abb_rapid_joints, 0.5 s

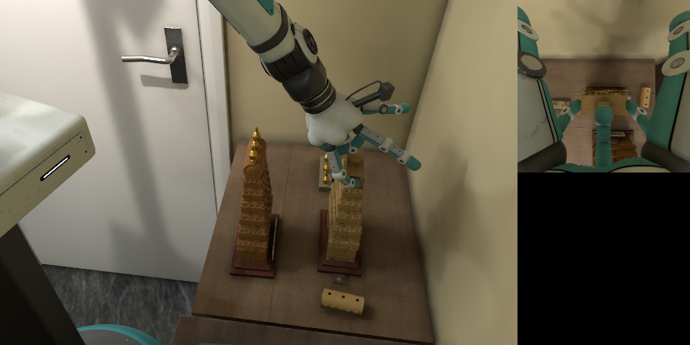R joints -49 38 103 117 -16 54, 542 454 238, 52 21 -83, -47 -75 -48, 110, tips 0 -123 125, 111 -36 130, 25 37 148, 12 -17 93, -43 -13 148. Torso joints 781. Base. Camera 623 -163 753, -31 67 -67, 91 42 0
MoveAbsJ [-48.7,38.4,103.2,116.7,-16.2,53.9], vmax, fine, tool0;
g_MoveTo 109.8;
Set_thumb [0.0,-122.9,124.7];
Set_index [111.4,-36.4,129.6];
Set_middle [25.2,37.3,147.7];
Set_ring [12.1,-16.9,92.8];
Set_little [-43.3,-13.4,148.0];
Set_torso [781.3];
Set_base [0.0,0.0,0.0];

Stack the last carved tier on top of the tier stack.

MoveAbsJ [-48.7,38.5,103.2,116.2,-16.1,54.5], vmax, fine, tool0;
g_MoveTo 101.5;
Set_thumb [0.0,-92.6,145.6];
Set_index [96.1,-31.3,140.8];
Set_middle [35.1,50.8,148.7];
Set_ring [12.1,-16.8,92.8];
Set_little [-59.2,-19.0,149.0];
